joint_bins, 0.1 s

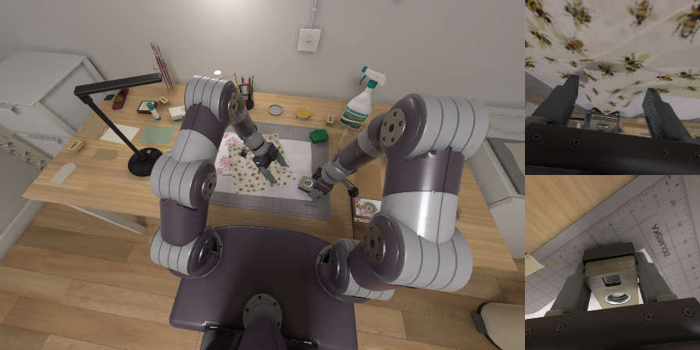R joints 0 5 41 116 32 17 -97, 347 -156 27, 7 15 -99, -92 40 0, 56. L joints -10 38 20 96 53 49 -146, 406 -5 22, -22 -57 -79, 93 -36 0, 82. Torso joints 575. Base. Camera 6 7 684, 49 6 -87, 13 -99 0

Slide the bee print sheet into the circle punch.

127 129 127 128 128 128 129 125 128 128 128 128 128 128 128 223 128 128 128 128
